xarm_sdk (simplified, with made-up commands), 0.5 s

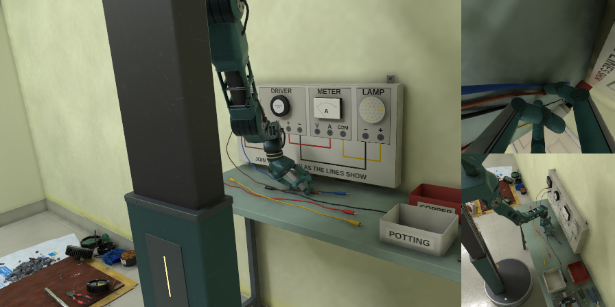R 479 20 848, 13 -71 -69, 13 -68 72, 32, tips 0 30 107, 19 11 152, -19 11 152. Base. Camera -645 -620 1357, 73 63 -26, 63 -77 -9
arm.set_servo_cartesian([478.6, 20.4, 848.3, 133.8, -0.2, 10.6])
arm.set_gripper_position(186)
arm.move_thumb(0.0, 29.6, 106.6)
arm.move_index(18.9, 10.9, 152.5)
arm.move_middle(-18.9, 10.9, 152.3)
base.move(0.0, 0.0, 0.0)

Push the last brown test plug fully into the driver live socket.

arm.set_servo_cartesian([483.5, 21.7, 849.3, 134.0, -0.2, 10.6])
arm.move_thumb(0.0, 29.5, 107.1)
arm.move_index(18.9, 10.7, 152.5)
arm.move_middle(-19.7, 11.2, 152.4)
